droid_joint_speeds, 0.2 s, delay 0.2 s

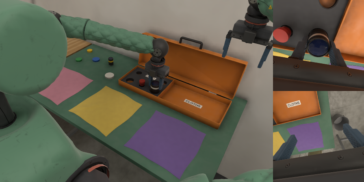R joints 115 52 -96 105 -72 99 -126, 732 -267 339, 0 0 -100, 0 -100 0, 110. L joints 94 35 -99 105 91 -82 70, 749 73 59, 0 0 -100, 0 -100 0, 47. Torso joints 544. Camera -16 -333 714, 64 44 -63, 57 -82 1

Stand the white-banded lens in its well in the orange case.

[0.00, 0.00, 0.00, 0.00, 0.00, 0.00, 0.00, 0.00, -0.02, 0.00, -0.01, 0.00, -0.02, 0.01, 0.00, 0.61, 0.000]
